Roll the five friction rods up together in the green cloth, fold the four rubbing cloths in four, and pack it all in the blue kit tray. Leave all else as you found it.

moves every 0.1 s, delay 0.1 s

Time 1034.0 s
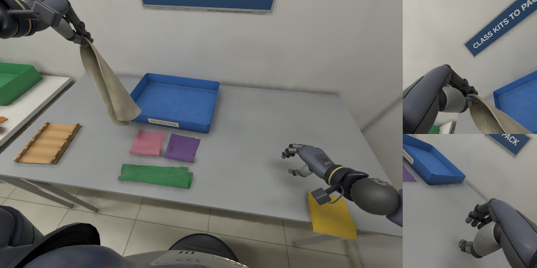C552 R575625314484594531480466592035t515522625i521572625m504572625r487573622l472575609e640558223 L426547362504586551493551414000t516460625i523447626m504449626r487454621l472451609e367551268 E510552

L513500500499503500500
L512500499500502500500
L510499499500502500500
L508499499
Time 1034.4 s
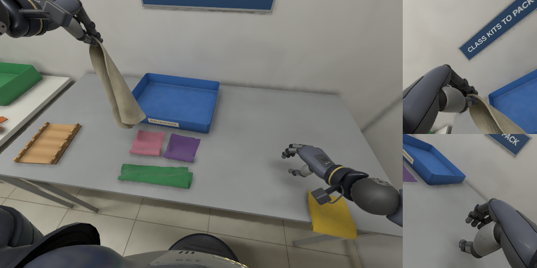C552 R575625314484594531480466592035t515522625i521572625m504572625r487573622l472575609e640558223 L432547362506586550490550414000t516460625i523447626m504449626r487454621l472451609e369553272 E510552

L506499499500501500500
L505500499500501500500
L503500500
L502500500
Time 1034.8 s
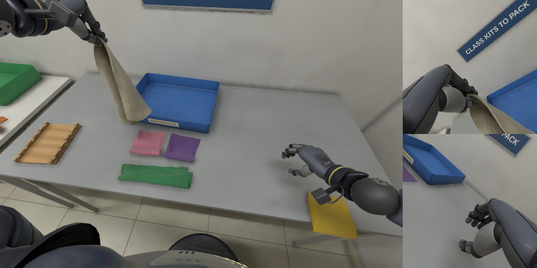C552 R575624314484594531480466592035t515522625i521572625m504572625r487573622l472575609e640558223 L434546361506587550488550414000t516460625i523447626m504449626r487454621l472451609e369553274 E510552

hold
hold
hold
hold
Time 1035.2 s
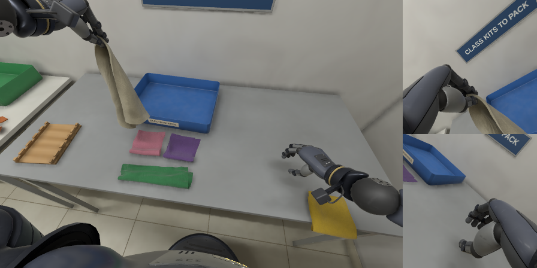C552 R575624314484594531480466592035t515522625i521572625m504572625r487573622l472575609e640558223 L435546361506587550488550414000t516460625i523447626m504449626r487454621l472451609e370553274 E510552

hold
hold
hold
hold
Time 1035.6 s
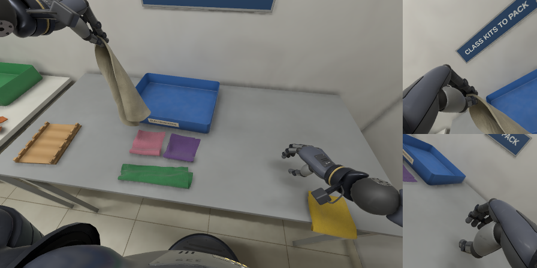C552 R575624314484594531480466592035t515522625i521572625m504572625r487573622l472575609e640558223 L435546361506587550488550414000t516460625i523447626m504449626r487454621l472451609e370553274 E510552

hold
hold
hold
hold
